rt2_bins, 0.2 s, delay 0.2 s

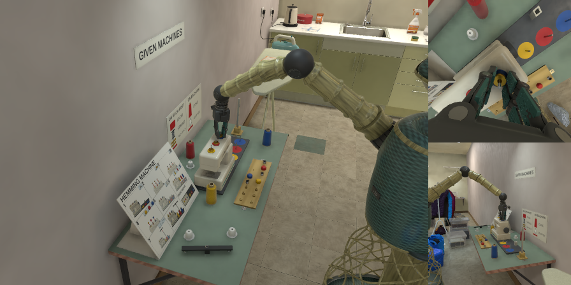R 754 -598 988, 1 1 -100, -98 -20 -1, 23. Base. Camera 921 979 1933, -7 -84 -54, -100 7 2

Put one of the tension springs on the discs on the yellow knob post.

0 128 127 135 128 128 128 179 128 128 128
